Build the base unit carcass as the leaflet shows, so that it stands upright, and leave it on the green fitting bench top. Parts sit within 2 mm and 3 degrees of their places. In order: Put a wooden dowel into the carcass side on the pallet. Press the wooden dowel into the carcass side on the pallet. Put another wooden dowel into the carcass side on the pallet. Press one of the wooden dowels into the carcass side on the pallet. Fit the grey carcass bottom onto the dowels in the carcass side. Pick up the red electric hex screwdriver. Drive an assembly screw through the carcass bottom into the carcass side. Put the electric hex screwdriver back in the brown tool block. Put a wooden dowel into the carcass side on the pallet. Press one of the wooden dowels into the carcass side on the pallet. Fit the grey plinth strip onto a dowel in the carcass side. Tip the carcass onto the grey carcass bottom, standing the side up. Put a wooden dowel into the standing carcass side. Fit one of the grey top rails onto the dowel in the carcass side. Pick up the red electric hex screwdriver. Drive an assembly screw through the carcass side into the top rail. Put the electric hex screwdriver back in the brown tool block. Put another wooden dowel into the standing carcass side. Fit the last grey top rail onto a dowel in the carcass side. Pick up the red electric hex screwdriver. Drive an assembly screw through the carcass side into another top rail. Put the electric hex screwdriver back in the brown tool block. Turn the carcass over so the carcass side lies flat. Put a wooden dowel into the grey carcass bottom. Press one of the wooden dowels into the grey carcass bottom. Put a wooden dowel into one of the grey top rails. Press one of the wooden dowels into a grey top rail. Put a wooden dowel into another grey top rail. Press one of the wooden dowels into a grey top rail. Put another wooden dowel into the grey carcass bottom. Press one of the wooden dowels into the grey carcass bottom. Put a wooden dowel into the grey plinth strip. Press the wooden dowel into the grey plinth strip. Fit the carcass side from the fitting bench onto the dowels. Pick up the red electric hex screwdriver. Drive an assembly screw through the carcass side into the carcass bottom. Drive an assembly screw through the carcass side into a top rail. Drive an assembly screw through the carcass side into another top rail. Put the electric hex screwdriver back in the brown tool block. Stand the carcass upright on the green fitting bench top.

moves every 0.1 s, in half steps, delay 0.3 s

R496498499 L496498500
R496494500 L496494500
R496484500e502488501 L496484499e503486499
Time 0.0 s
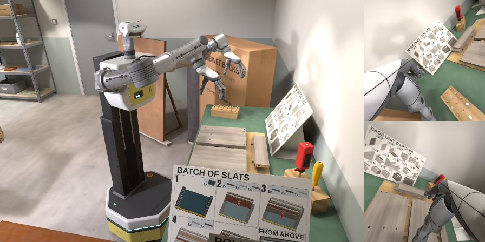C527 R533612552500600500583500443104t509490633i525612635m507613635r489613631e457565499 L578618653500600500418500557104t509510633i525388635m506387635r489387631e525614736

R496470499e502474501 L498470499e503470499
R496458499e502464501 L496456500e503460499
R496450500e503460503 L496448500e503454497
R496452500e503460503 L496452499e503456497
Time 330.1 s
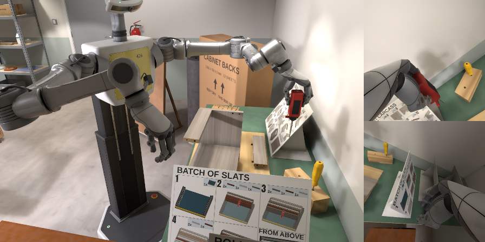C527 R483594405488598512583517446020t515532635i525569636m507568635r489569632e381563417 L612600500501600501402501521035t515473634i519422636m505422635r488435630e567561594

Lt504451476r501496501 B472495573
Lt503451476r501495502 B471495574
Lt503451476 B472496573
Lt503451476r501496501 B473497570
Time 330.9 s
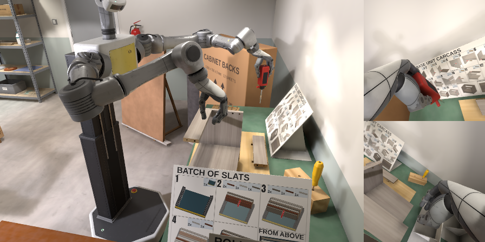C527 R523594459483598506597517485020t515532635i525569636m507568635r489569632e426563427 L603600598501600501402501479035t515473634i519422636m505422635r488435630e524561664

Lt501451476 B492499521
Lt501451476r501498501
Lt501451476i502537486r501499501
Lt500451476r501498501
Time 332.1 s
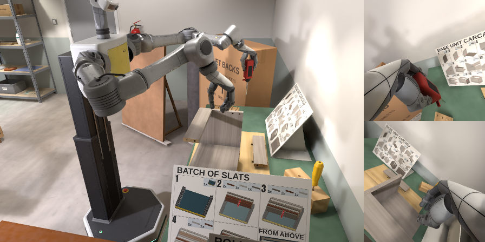C527 R530594475483598504598517495020t515532635i525569636m507568635r489569632e437563432 L594600621501600501405501469035t515474634i527424636m507422635r488435630e508561679

L480502514500512500500t501451476
L469508524500524500500t501450476i495531488r500502499
L458516535500534500500t501450476i494530489r500504499
L452520541498540499500t501450476
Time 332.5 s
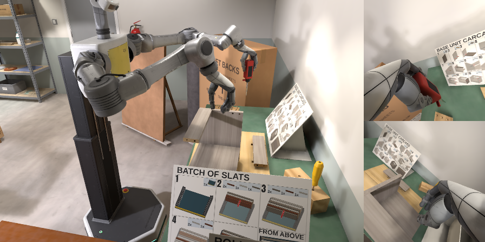C527 R530594474483598504598517495020t515532635i525569636m507568635r489569632e437563432 L592601622501600502404501473035t515474634i528424636m507422635r488432631e507562682

L448522544497544501500t501451476i495532488r500501500
L447520544499544502500t501451476i495531488r500495501
L447522542499544502500t501451476
L447522542499544502500t501450476r500498501
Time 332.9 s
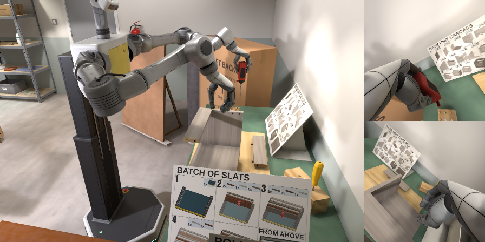C527 R530594475483598504598517495020t515532635i525569636m507568635r489569632e437563432 L583605630501600501400501501035t515474634i527424636m507422635r488435630e496562697

L447522542499546502500t501450476r500506498
L447520542499546502500t501450476
L447520544497544501500t501450476r500501500e448470535
L447520542497542501500t502450476r500496502
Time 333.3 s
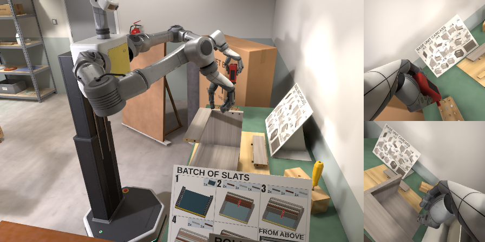C527 R530594475483598504598517495020t515532635i525569636m507568635r489569632e437563432 L572611639501600501406500535035t515474634i529424636m507422635r488433631e482559710

L451518539499540502500t502450476r500494502
L457518535499536502500t502450476
L468512526499528502500t502450476r500499500
L479506515499518502500t502450476r500504499
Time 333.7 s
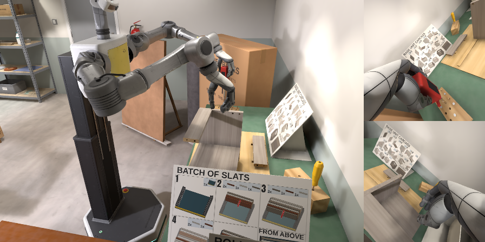C527 R530594475483598504598517495020t515532635i525569636m507568635r489569632e437563433 L561616648501600500422500563035t515474634i529424636m507422635r488432631e471552717

L487502506t502450476r500505498
Lt502450476r500503499
Lt502450476i493531488r500497501
Lt503450476r500497501
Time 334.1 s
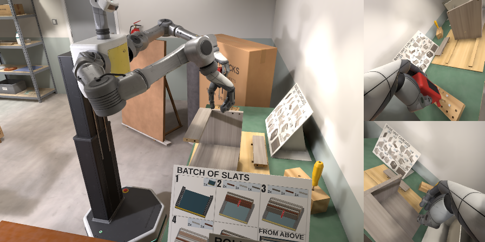C527 R530594475483598504598517495020t515532635i525569636m507568635r489569632e437563433 L557619652500600500432500574035t515474634i529424636m507422635r488434630e467550718

Lt503451476i494532488
Lt503451476i497533487r500501500
Lt503451476r500502499
L497496497t503451476
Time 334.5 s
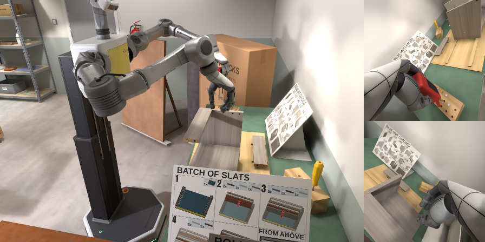C527 R530594475483598504598517495020t515532635i525569636m507568635r489569632e437563433 L556619652500600500432500573035t515474634i524423636m506422635r488433631e467550718

Lt503450476i494531488r500499500
Lt503450476r501500500
Lt503450476r500501500
Lt503450476
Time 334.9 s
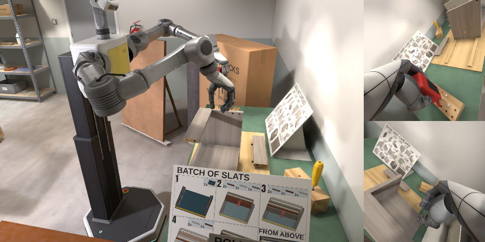C527 R530594475483598504598517495020t515532635i525569636m507568635r489569632e437563433 L557619652500600500432500573035t515474634i529424636m507422635r488433630e468551718

L496506499t503450476i493532488
L498524499502502501500t503450476r500497501
L498534499t503450476
L498532499502500501500t503450476i495533487
L497524501t503451476r500501500
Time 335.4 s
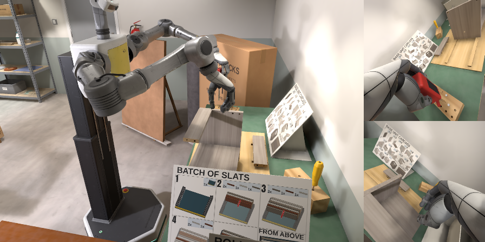C527 R530594475483598504598517495020t515532635i525569636m507568635r489569632e437563433 L556622652499600500433499574035t515474634i526424636m507422635r488434630e468552718

L496516500500500500500t503451476m500520492r500502499
L496508499t503451476i500535486r501500500
Lt503450476r501498500
Lt503450476r501500500
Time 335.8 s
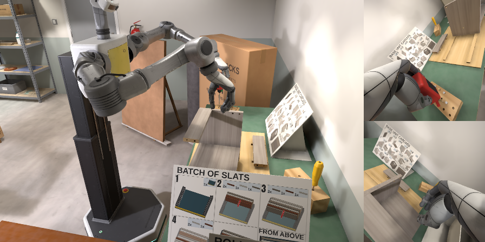C527 R530594475483598504598517495020t515532635i525569636m507568635r489569632e437563433 L557628652499600501433498574035t515474634i521423636m505423635r488433630e469555718

L496496499t503450476
Lt502450476r501501500
L493498495t502450476
L489500489t502450476r501500500
L489502489t502450476r500499500
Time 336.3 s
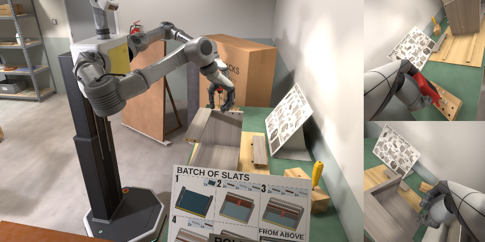C527 R530594475483598504598517495020t515532635i525569636m507568635r489569632e437563433 L557629652499600501433499574035t515474634i519423636m506423635r488434630e470555718

L493504495t501450476
L496504499t501450476r501500500
Lt501450476r501501500
L496498499t501450476
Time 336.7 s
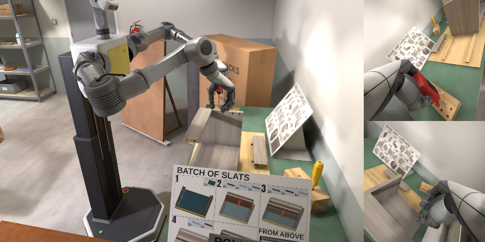C527 R530594475483598504598517495020t515532635i525569636m507568635r489569632e437563433 L555630650499600501433499574035t515474634i519423636m506423635r488434630e470556718

L496500499t500450476i502535486r501500500
L496500499t500450476
L496500499t500450476i500534487
L496500499t500450476i494529489r500501500
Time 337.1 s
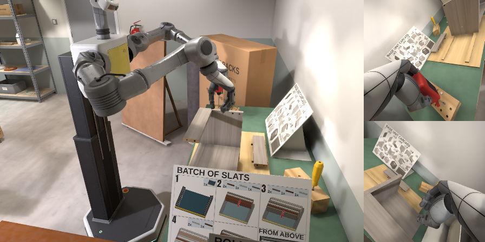C527 R530594475483598504598517495020t515532635i525569636m507568635r489569632e437563433 L555631650499600501433499574035t515474634i522423636m506423635r488434630e470556718

L497500501t500450476i492527490
L497500501t501450476
L496500499t501450476i493529489r500498501
L496500499t501450476r500497501
